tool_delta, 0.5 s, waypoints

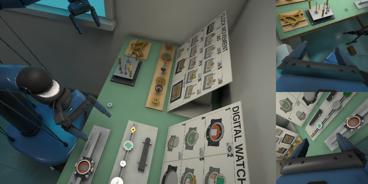R -110 534 250, 62 77 -18, -67 39 -63, 94. L -212 534 771, 44 75 -49, -74 -2 -68, 94. Base. Camera 1520, 4 81 59, 100 -5 0

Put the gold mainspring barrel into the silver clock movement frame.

R500500500 L500500500 B573423499
